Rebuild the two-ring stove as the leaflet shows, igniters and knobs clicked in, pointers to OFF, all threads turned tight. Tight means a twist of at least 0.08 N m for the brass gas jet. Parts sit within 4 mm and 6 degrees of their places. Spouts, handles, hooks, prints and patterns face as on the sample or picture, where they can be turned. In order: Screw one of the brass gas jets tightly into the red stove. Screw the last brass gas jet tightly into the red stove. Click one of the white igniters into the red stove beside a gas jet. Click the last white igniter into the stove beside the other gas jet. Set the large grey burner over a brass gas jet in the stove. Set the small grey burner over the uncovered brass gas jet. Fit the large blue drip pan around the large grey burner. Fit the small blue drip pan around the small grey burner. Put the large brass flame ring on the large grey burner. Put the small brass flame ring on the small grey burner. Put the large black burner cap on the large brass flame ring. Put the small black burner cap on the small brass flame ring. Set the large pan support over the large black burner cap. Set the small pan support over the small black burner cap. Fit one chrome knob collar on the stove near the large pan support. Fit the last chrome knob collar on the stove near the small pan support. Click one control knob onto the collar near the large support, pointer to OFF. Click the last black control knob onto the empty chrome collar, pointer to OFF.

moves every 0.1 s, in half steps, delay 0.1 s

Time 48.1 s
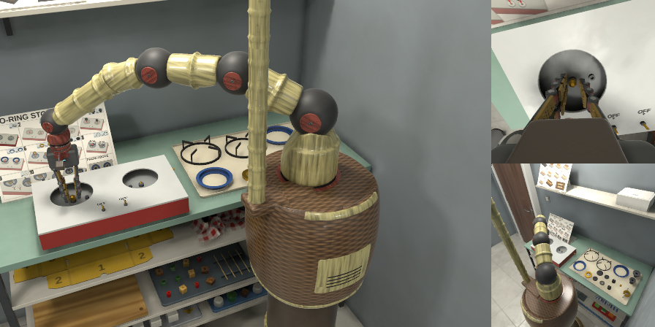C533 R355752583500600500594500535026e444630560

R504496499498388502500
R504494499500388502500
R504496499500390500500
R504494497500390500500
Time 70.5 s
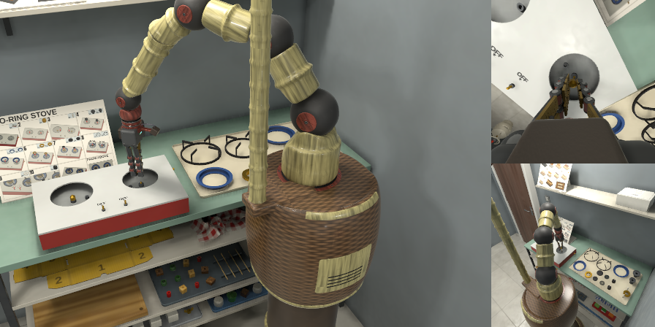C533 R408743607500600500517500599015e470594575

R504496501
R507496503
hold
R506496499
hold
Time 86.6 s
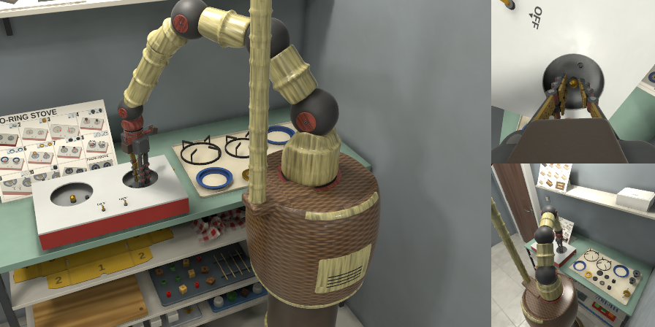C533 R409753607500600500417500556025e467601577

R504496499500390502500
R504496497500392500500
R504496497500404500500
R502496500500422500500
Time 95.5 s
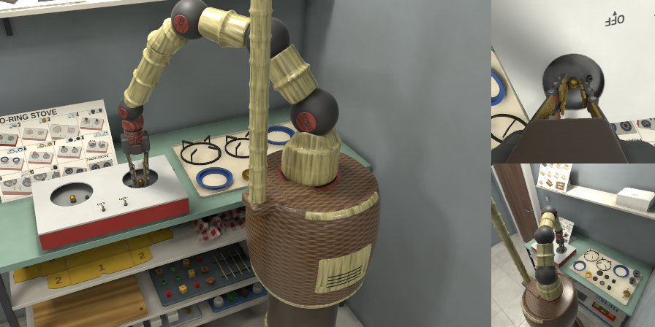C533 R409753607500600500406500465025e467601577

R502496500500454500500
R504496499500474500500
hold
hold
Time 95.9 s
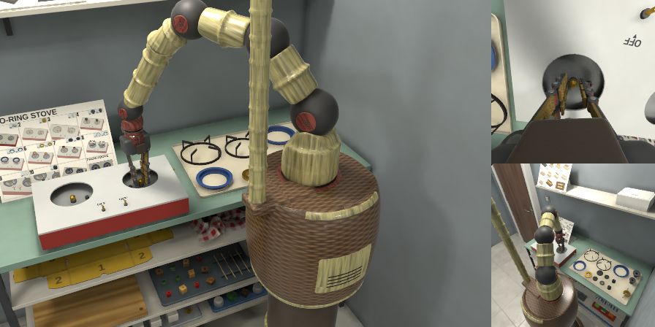C533 R409753607500600500421501439025e467601576

R502496500500500500500
hold
R502496500500500500483
hold
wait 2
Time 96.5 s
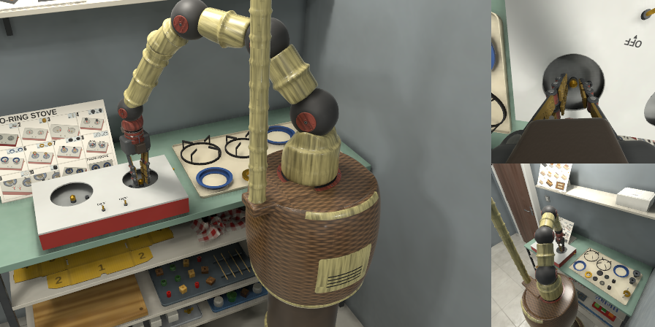C533 R409753607501600500421501439025e467601577

hold
hold
hold
hold
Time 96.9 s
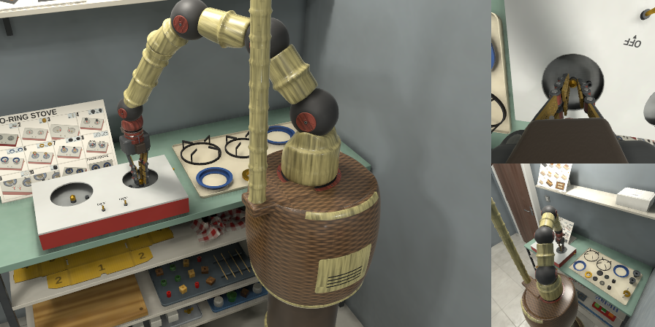C533 R408753607501600500421501439016e467601577

hold
R504496499
R504496499500504500500
R504496499500524500500
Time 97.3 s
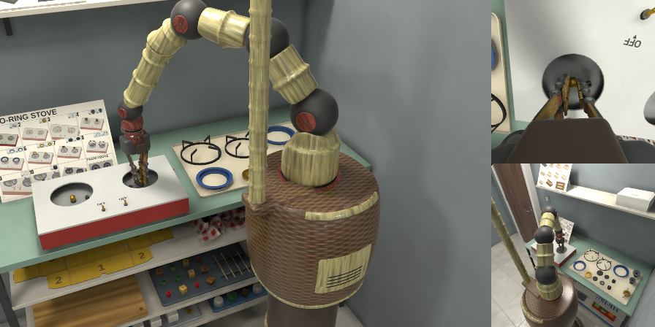C533 R408753607500600500421500439015e467601577

R504496499500548500500
R504496499500578500500
R504496499500598500500
R504496499500610500500
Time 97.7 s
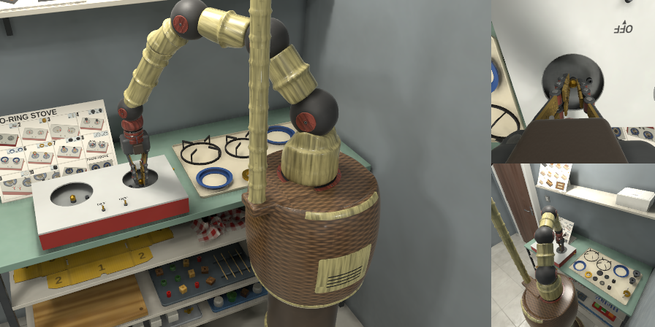C533 R408753607500600500406500465015e467601577

R504496499502612500500
R504496499502612500500
R504496499502610500500
R504496499500610500500
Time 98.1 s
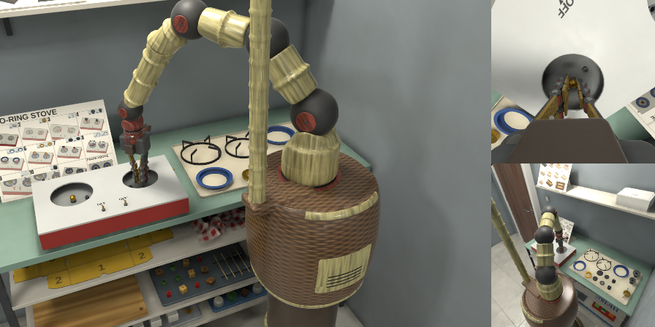C533 R408753607500600500409500540015e467601577

R504496499500612500500
R504496499500612500500
R504496497502610500500
R504496497502610500500
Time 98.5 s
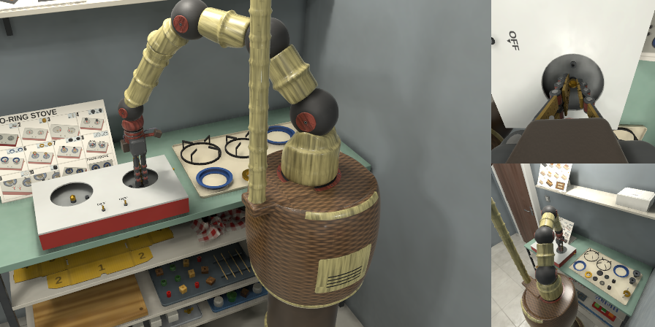C533 R408753607500600500463500593015e467601577

R504496497500612500500
R504496497500612500500
R504496497500612500500
R504496497500610500500
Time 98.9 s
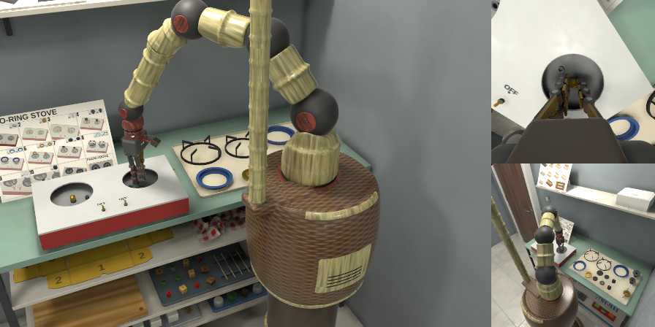C533 R408753607500600500538500592015e467601577

R504496499500610500500
R504496499500612500500
R504496499500612500500
R504496499500612500500
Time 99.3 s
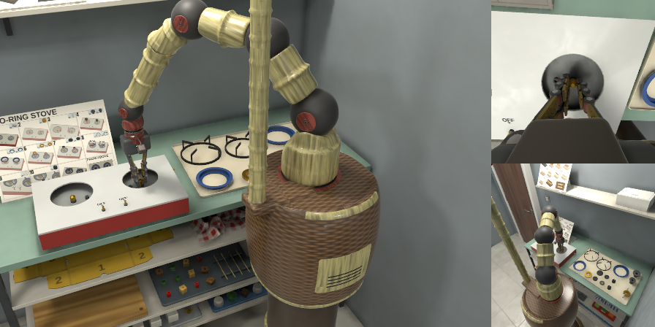C533 R409753607500600500592500540015e467601577

R504496499502610500500
R504496499502610500500
R502496500500610500500
R504496499500612500500
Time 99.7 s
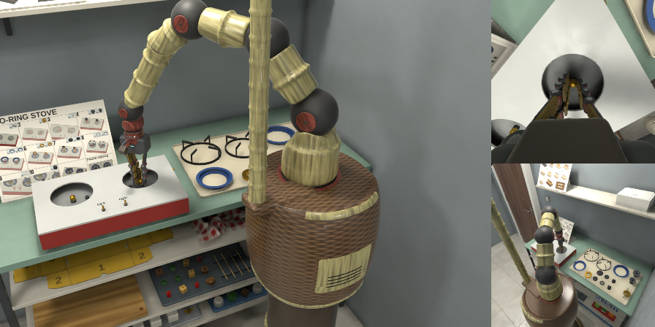C533 R408753607500600500593500465015e467601577

R504496499502612500500
R504496499502612500500
R504496499502608500500
R504496499500596500500
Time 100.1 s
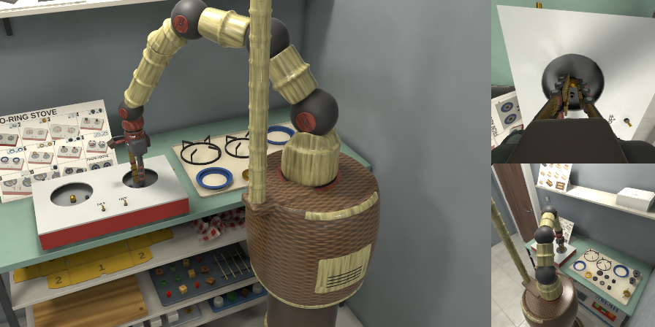C533 R408753607500600500542500409015e467601577

R504496499500578500500
R504496499502556498500
R504496499502536498510
R504496499500518500500
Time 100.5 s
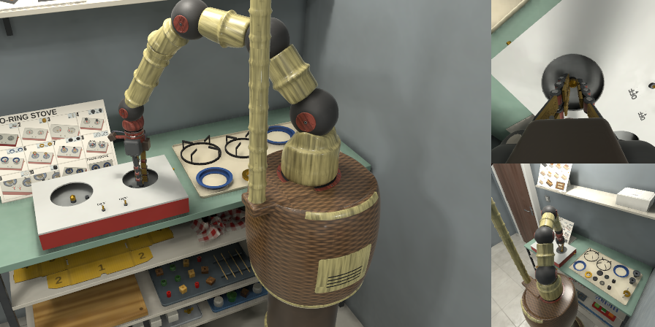C533 R408753607500600500487500401015e467601577

R504496499500506500500
hold
hold
hold
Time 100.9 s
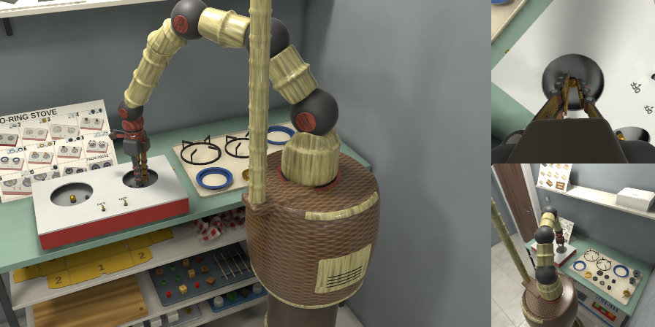C533 R408753607500600500478500402017e467601577

R502496498500496500500
R502496498500476500500
R502496500500452500500
R502496500500422502500
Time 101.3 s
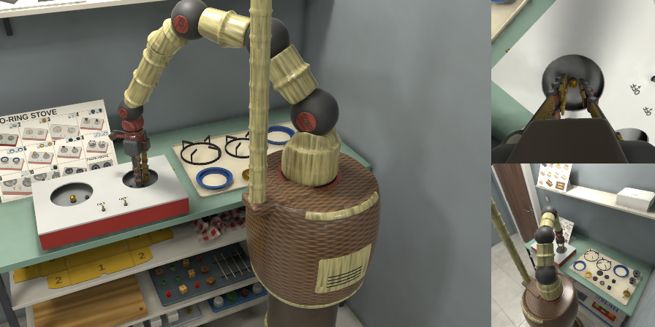C533 R409753607500600500484500401025e467602577

R502496500500402502500
R504496499500392500500
R504496499500390500500
R504496497498388500500
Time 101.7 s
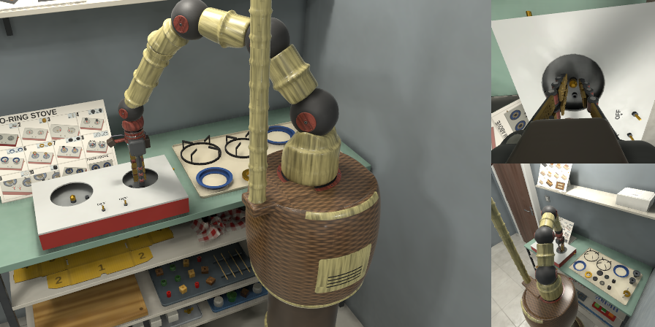C533 R409753607500600500545500411025e467601577

R504496497498388500500
R502496500500390500500
R502496500500390500500
R502496500500388500500
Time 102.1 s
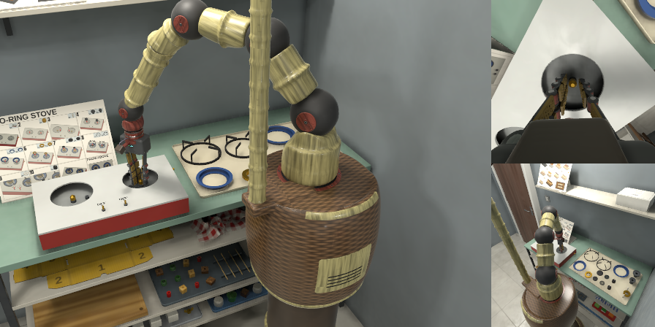C533 R409753607500600500595500467025e467601577

R504496499498388500500
R504496499498390500500
R504496499500390500500
R502496500500388502500
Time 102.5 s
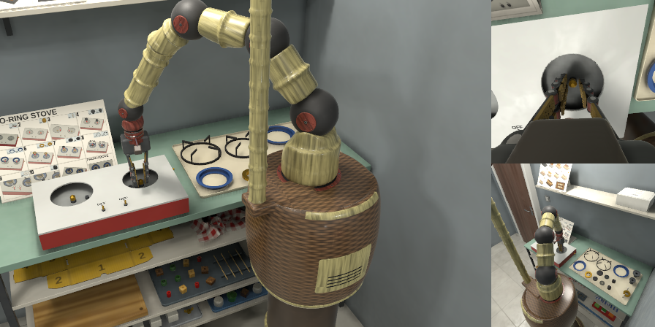C533 R409753607500600500590500543025e467602577

R502496498500388502500
R502496498500390500500
R504496497500390500500
R504496499500390500500
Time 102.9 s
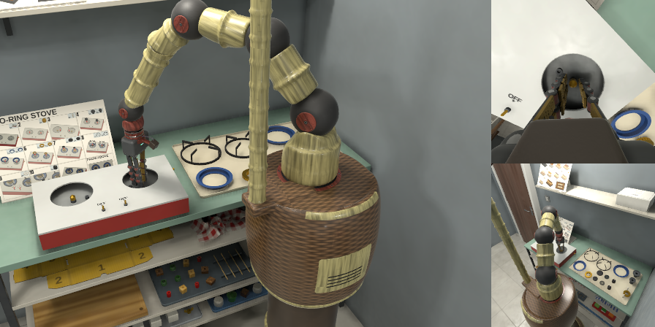C533 R409753607500600500535500594025e467601577

R504496499498388500500
R502496500500388500500
R502496500500388500500
R502496498500390500500
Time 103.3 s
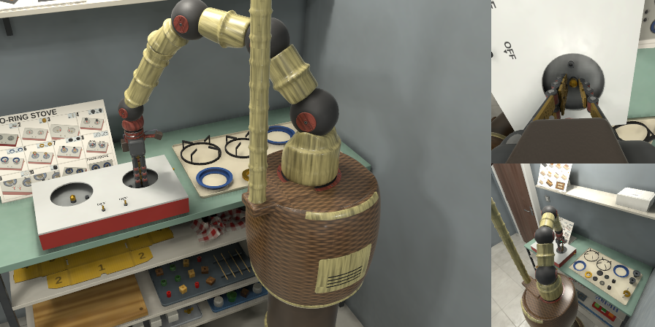C533 R409753607500600500459500591025e467601577

R504496497498390500500
R504496499498390500500
R504496499500388502500
R502496500500388502500
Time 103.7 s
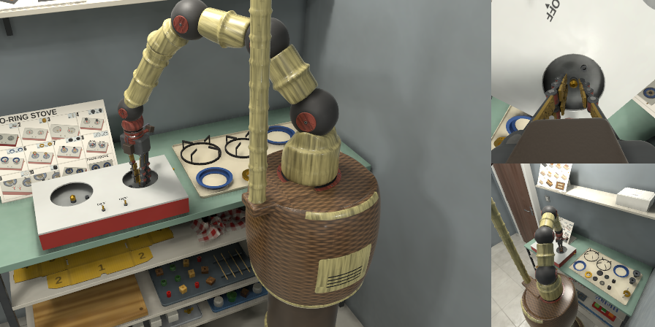C533 R409753607501600500411501546025e467602577

R502496498500392500500
R502496500500406500500
R502496500500422500500
R504496499500444500500
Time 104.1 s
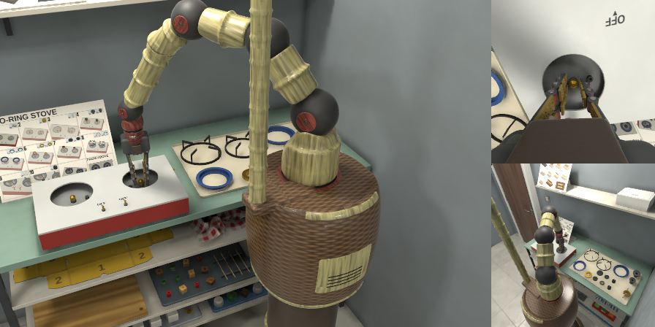C533 R408753607500600500406500465025e467602577

R504496497500462500500
hold
R502496500500494502500
hold
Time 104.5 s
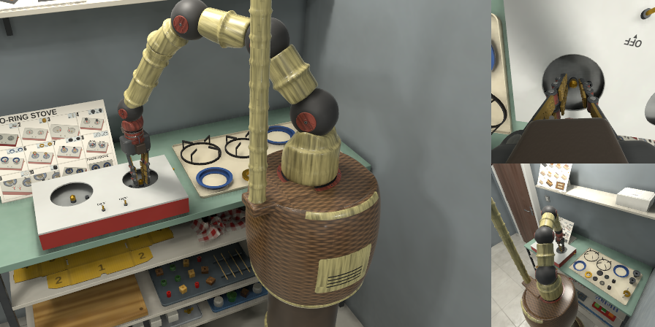C533 R409753607500600500420501440025e467601576

R504496499
hold
hold
R502496498500500500483
hold
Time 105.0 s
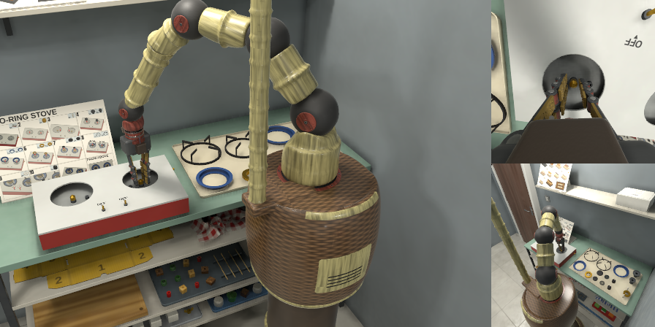C533 R409753607500600501421500439025e467601576

hold
hold
R504496499
hold
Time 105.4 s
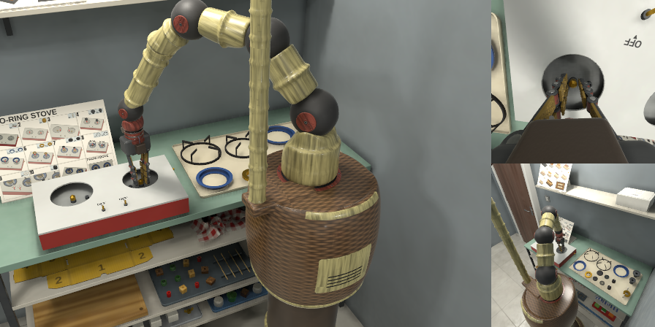C533 R408753607500600500421500439021e467601576

hold
hold
hold
hold
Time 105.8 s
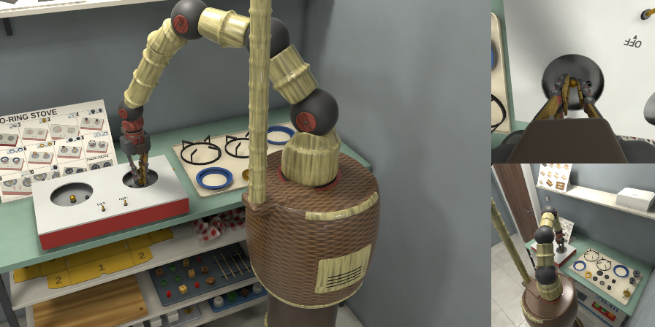C533 R408753607500600500421500439016e467601576

R504496499500504500500
R504496499500524500500
R504496499500548500500
R504496499500578500500
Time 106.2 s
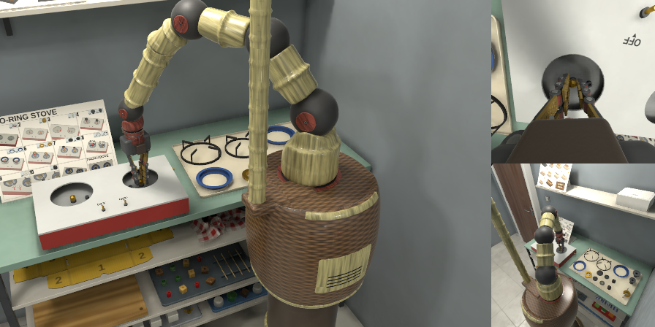C533 R408753607500600500419500441015e467601576

R504496499500598500500
R504496499500610500500
R504496499500612500500
R504496499500612500500
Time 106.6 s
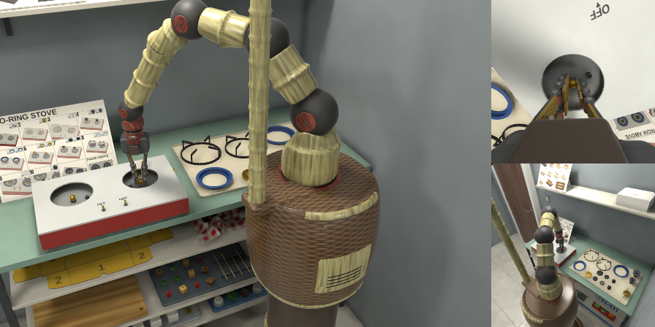C533 R408753607500600500400500502015e467601577

R504496499500612500500
R504496499500612500500
R504496499500614500500
R506496499500614498500
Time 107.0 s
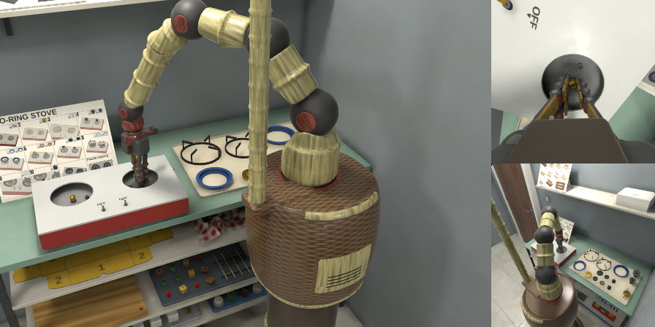C533 R408753607500600500430500571015e467601577

R506496499500612498500
R506496499500610500500
R504496497500612500500
R504496497500612500500
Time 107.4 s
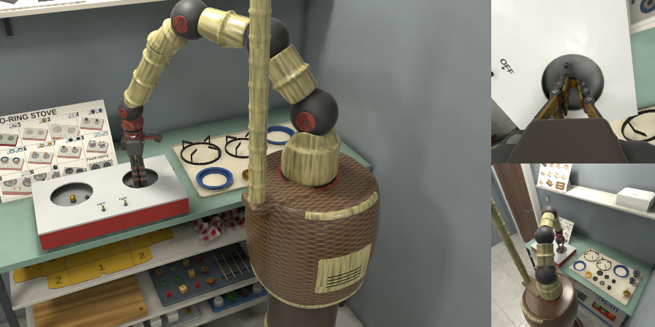C533 R408753607500600500490500600015e467601577

R504496497500612498500
R504496497500610500500
R504496497502610500500
R504496497502612500500
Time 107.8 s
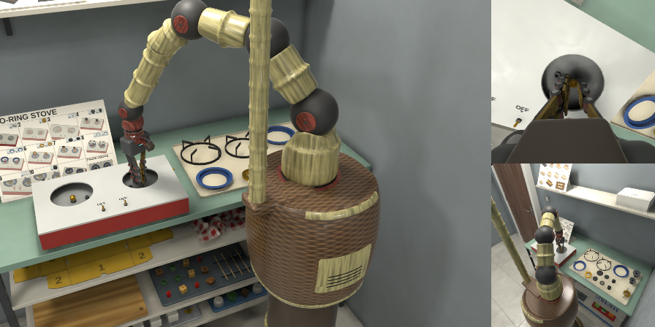C533 R408753607500600500570500571015e467602577

R504496497500612500500
R504496497500612500500
R504496497500610500500
R504496497500610500500
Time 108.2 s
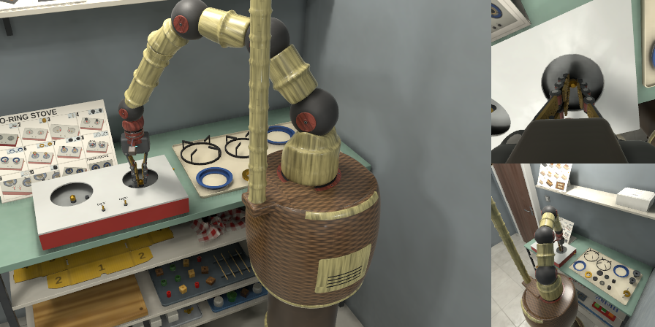C533 R409753607500600500600500502015e467601577

R504496499500608500500
R502496500500596500500
R502496500500580500500
R502496500500560500500
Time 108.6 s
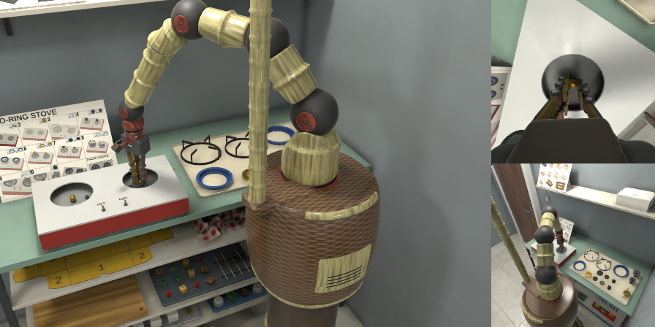C533 R409753607500600500576500435015e467601577

R502496500500544500500
R502496500500536500500
R502496500500534500500
R504496499500534500500
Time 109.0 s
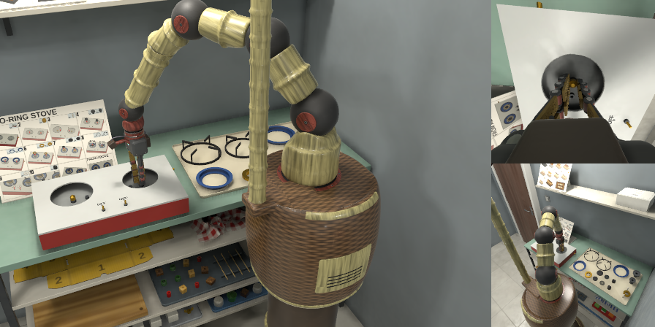C533 R409753607500600500551500414015e467602577

R504496499500534498500
R504496499500526498500
R504496499500518500500
R504496499500500500500
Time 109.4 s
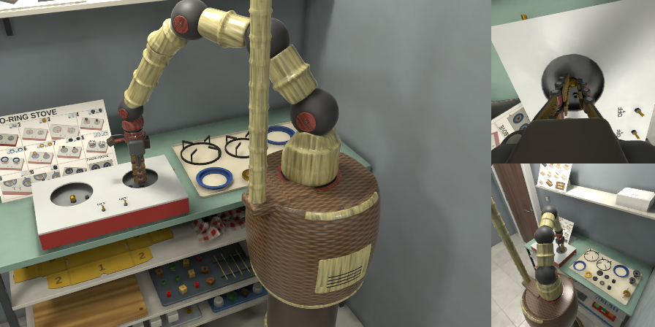C533 R408753607500600500528500404015e467602577

R504496499500494500500
hold
hold
hold
R504496499500504500500
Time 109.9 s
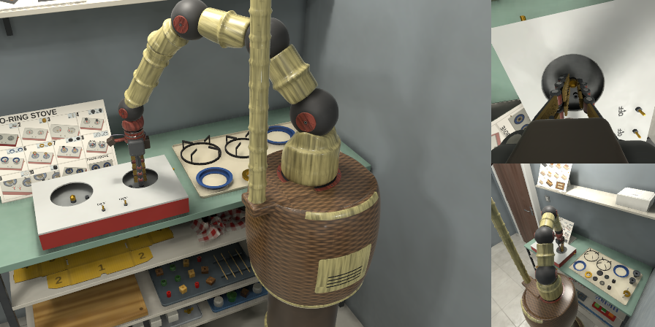C533 R408753607500600500528500404015e467602577

R504496499500510500500
R504496499500514500500
R504496499500514500500
R504496499500510500500
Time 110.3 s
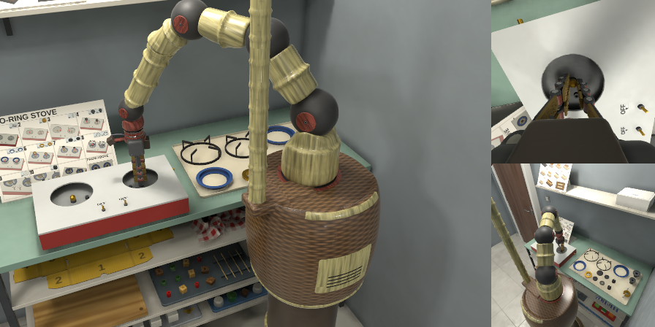C533 R408753607500600500522500402015e467602577

hold
hold
R504496499500500500510
hold
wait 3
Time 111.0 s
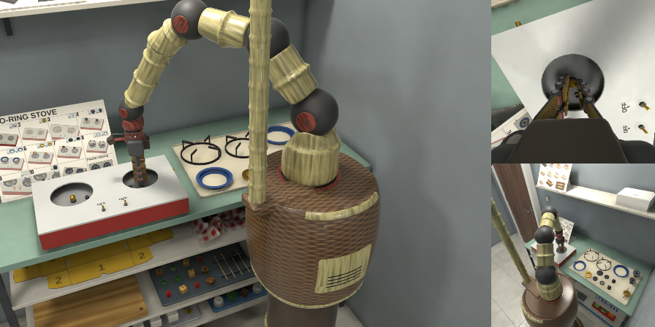C533 R408753607500600500519500402015e467602577

hold
hold
hold
hold
hold
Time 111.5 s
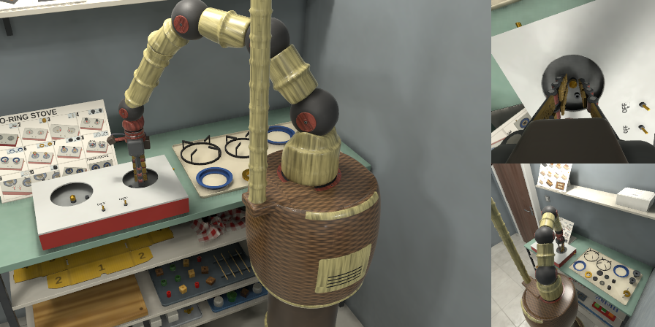C533 R409753607500600500519500402025e467602577

R502478500
R504460499502500500495
R509448503
R521454506
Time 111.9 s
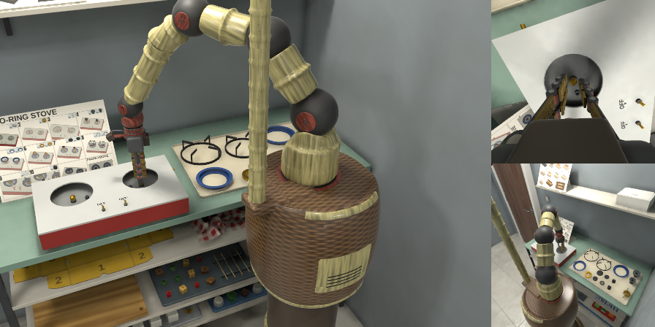C533 R409749607500600500519500402025e468599576

R544462521500498500500
R571472532500496500500
R595482544500492500500
R604488549500486500500
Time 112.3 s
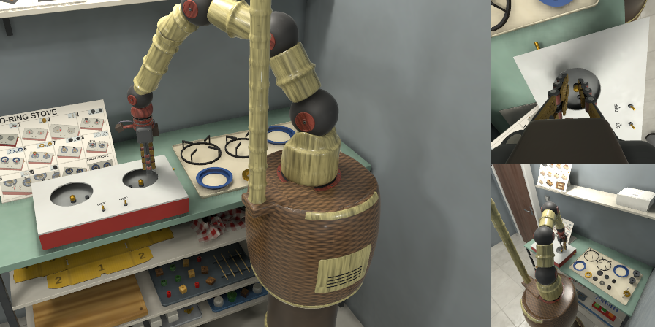C533 R419742612500600501521501402020e474592577

R608492550500480498500
R608494550500476498500
R608496550500474500500
R610498550500472500500
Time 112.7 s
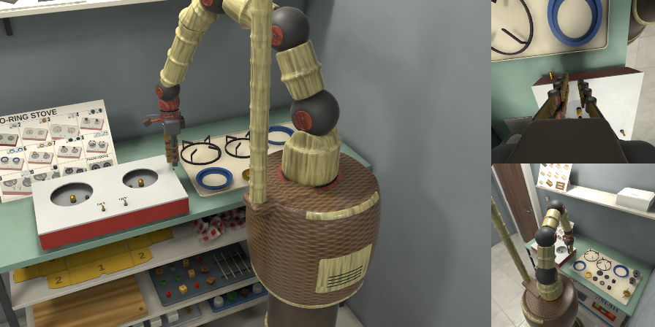C533 R440741623500600500534500406020e485586584

R608496550500470498500
R609496552502470498500
R609496552502470498500
R608498550502470500500
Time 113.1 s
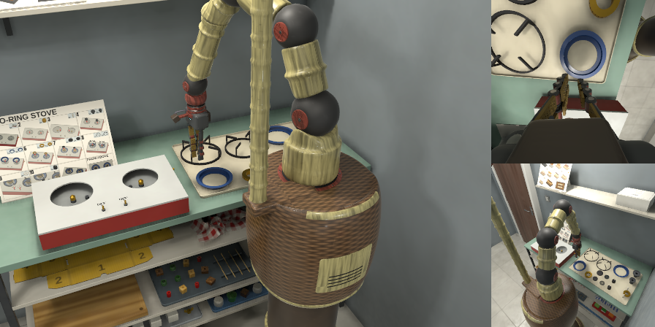C533 R459742632500600500550500414020e497583591

R608496550500470500500
R609496552500470498500
R611498552500470498500
R608498550502472498500
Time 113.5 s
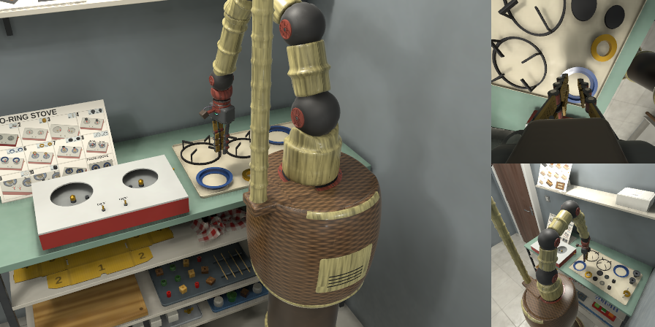C533 R481741642499600500567500426020e509581598

R608498550502472498500
R608496550502470498500
R609496552502470500500
R609496552502470500500
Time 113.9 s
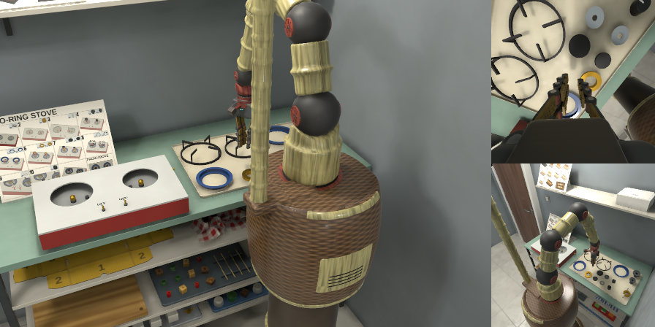C533 R505742653500600500582500443020e521581604

R609498552500470498500
R609498552500470498500
R609498552502472498500
R609496552502472498500
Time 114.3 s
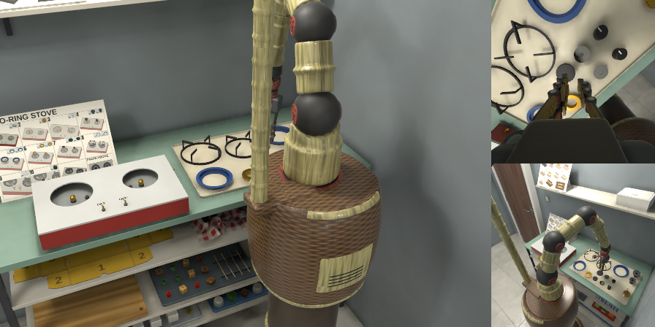C533 R527742664499600500592501462020e534583610

R606496551502470498500
R607496553502470498500
R606498551500470498500
R607498553500472498500
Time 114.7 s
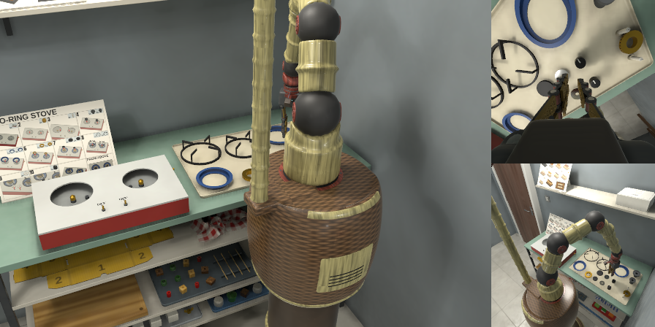C533 R549742674500600500598500481020e547585614

R607498553502476498500
R604498551502480500500
R600502548502486500500
R593508543502490498500
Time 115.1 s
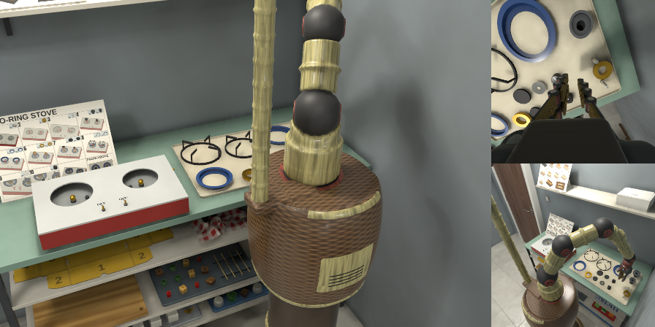C533 R571742685499600500600501497020e559590619

R573514534
R548516522
R524514510
R509508503
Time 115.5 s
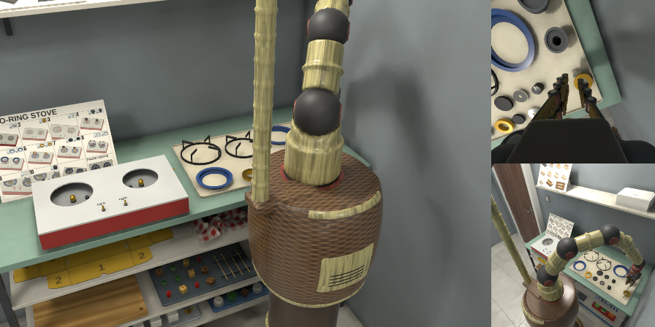C533 R585745692500600500600500500020e568597623

hold
hold
R500496498
R500496498500500500500
hold
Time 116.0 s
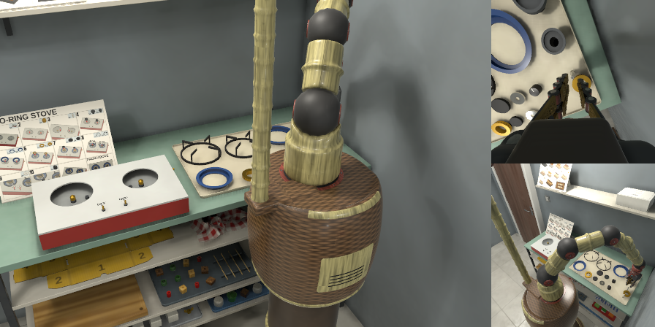C533 R585747692500600500600500500020e569598624

hold
hold
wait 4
R495496497
hold
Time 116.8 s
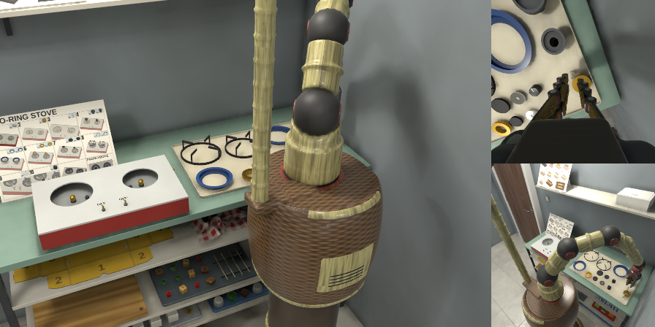C533 R585747692500600500600500500020e569599624

hold
hold
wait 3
R499510496
R499526496
